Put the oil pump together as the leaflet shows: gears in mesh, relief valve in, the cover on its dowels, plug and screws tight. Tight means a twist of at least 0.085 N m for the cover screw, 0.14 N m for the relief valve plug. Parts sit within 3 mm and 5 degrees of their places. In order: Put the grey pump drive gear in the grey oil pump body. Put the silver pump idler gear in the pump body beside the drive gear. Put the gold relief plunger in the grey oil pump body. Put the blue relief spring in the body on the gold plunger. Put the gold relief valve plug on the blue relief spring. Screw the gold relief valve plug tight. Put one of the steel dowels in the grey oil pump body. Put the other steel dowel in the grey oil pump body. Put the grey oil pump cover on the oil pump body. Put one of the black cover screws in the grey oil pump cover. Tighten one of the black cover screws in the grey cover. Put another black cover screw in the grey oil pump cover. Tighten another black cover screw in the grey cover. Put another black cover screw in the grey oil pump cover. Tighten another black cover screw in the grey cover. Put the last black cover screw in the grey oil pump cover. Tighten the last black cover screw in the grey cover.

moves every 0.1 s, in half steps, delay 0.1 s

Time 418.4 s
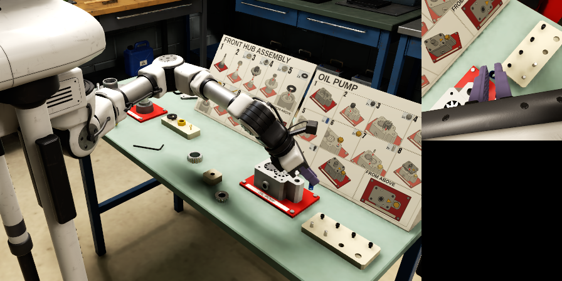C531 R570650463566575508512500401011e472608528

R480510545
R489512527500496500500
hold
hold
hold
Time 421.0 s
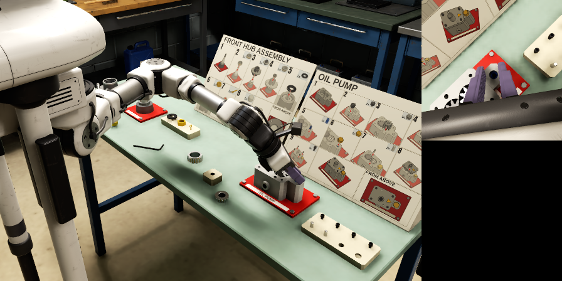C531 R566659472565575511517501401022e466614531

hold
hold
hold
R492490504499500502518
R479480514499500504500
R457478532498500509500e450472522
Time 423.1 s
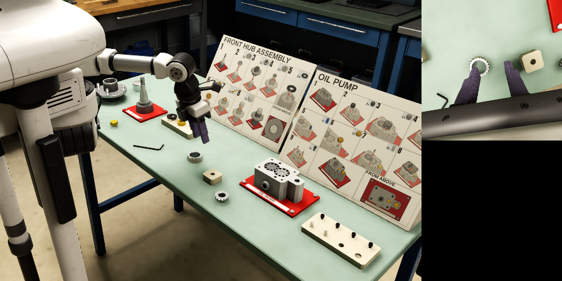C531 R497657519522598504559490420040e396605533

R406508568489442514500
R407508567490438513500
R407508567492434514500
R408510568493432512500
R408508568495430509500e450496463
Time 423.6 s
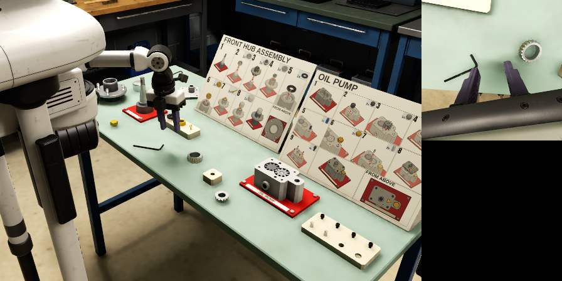C531 R472659536508600501593493463040e378603523

R407510567497428508500
R410510566498426506500
R410512566498428506500
R410512566499430504500
R411514568499430504500
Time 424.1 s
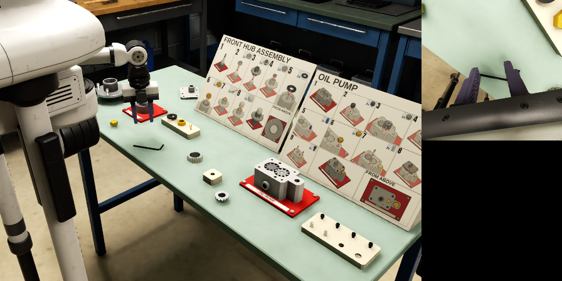C531 R448662553502600500596498527040e366602513

R411514568500434503500
R412516566500440503500
R424516558500452500500
R441516545500464500500
R461512530502478501500
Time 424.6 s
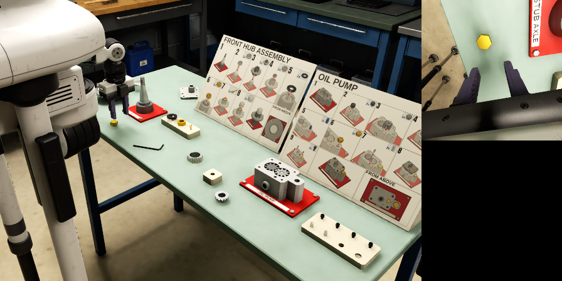C531 R424665570500600500567500575040e360602507

R476508517502486501500
R489504507
hold
hold
hold
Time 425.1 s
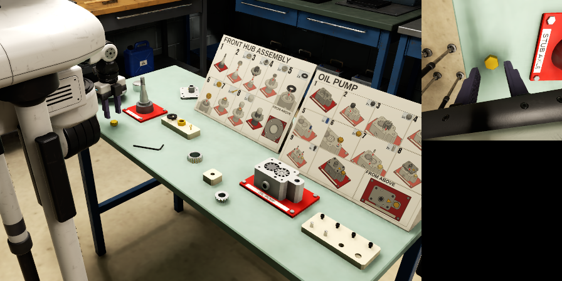C531 R418667574500600500557500582040e359603506

R500512500e500516503
R500526500e499520502
R500534500
R500530500
R501522498
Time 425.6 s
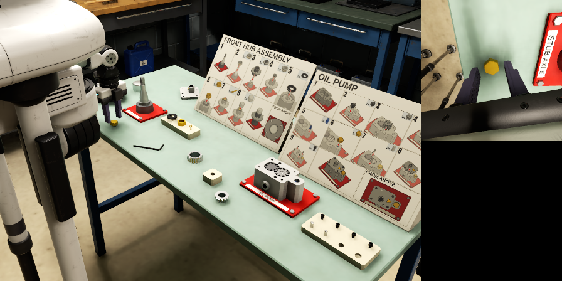C531 R418673574500600500557500582040e359607507

R501516498
hold
hold
R500500500500500500460
hold
hold
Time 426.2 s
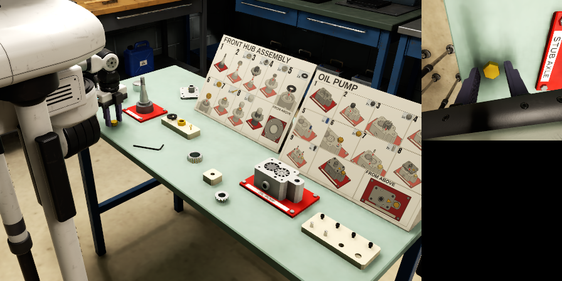C531 R418675574500600500557500582040e359608507

hold
hold
hold
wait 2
R505486497
R516472490
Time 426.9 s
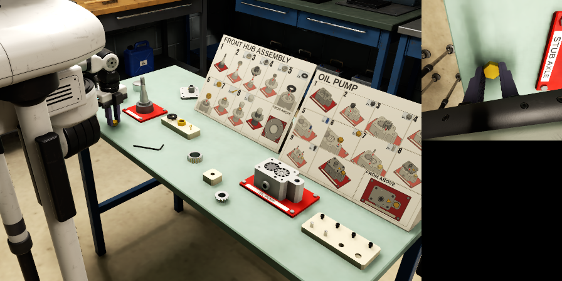C531 R419675574500600500557500582023e359608507

R538466471500502500500
R563470453500504500500
R581472442500504500500
R589476435500506500500
R590478434500506500500
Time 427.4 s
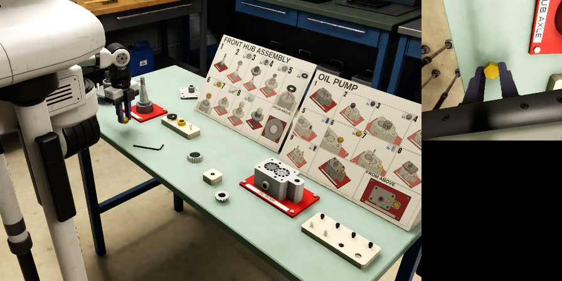C531 R436667562499600501560500580023e363602510

R590480434500506500500e535492533
R592480432498506499500
R592484432498508499500
R592484432500508500500
R592484435500508500500
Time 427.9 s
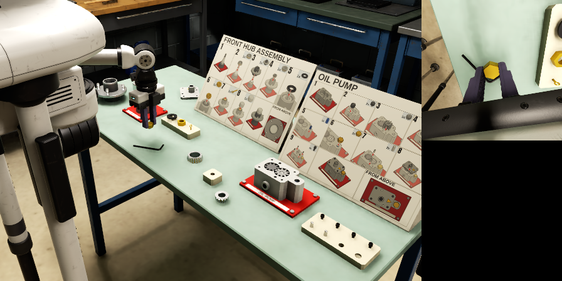C531 R460662545500600501565500576023e374599519

R593484433498508499500
R592486432498508499500
R590486434500508500500e583492543
R592488432500508500500
R593488433498508499500
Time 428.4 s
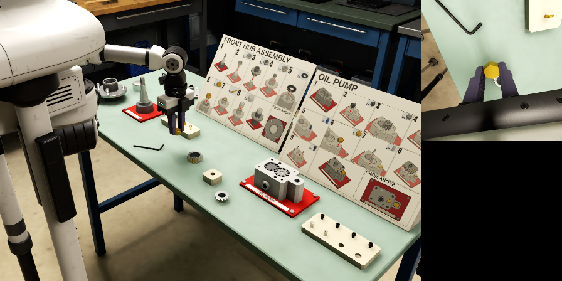C531 R485658527499600501570500571023e395595531

R593488433498508499500
R593490433500508500500
R592490432500508500500
R593492433500508500500e614496511
R593492433500508500500e613500505
